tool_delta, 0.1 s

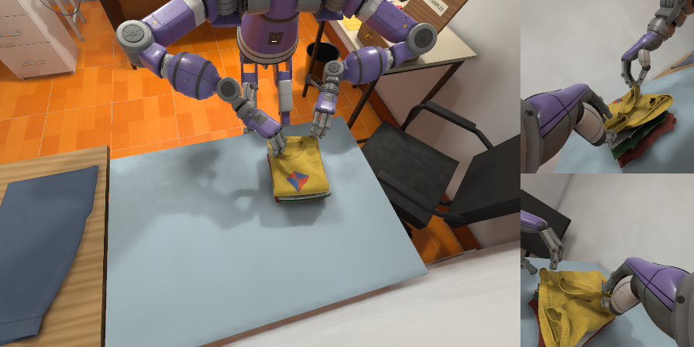R 80 631 441, 38 89 -26, 63 -45 -64, 3, tips 16 41 122, 21 58 124, 4 59 124, -13 56 122. L 206 660 527, -22 77 -59, 13 63 77, 23, tips 15 -28 124, 21 -66 126, 4 -66 126, -13 -66 122. Base. Camera 758, 3 88 48, 100 -4 0

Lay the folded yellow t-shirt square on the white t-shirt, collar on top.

R500500500500500500497t500504499i500497499m500499500r500501500 L496481487488501502505t500502500i500498500m500497500r500497500 B500500500
